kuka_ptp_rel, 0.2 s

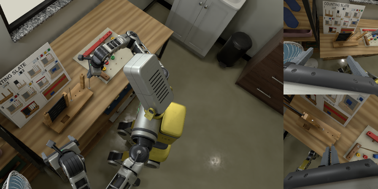R joints 82 45 -59 117 -95 102 40, 426 -149 1038, 26 14 -95, 47 -88 0, 5. L joints 80 74 -30 113 -75 97 7, 396 302 1186, 52 -37 -77, -58 -81 0, 110. Torso joints 378. Base. Camera 177 506 2232, -5 -47 -88, -95 -25 18

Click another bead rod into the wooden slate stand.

R: PTP_REL {A1 0.92, A2 -6.54, A3 -1.89, A4 -8.95, A5 -2.16, A6 -1.69, A7 -8.82}
R: GRIP(0.0)
L: PTP_REL {A1 -0.04, A2 0.07, A3 0.02, A4 0.00, A5 0.04, A6 -0.04, A7 -0.04}
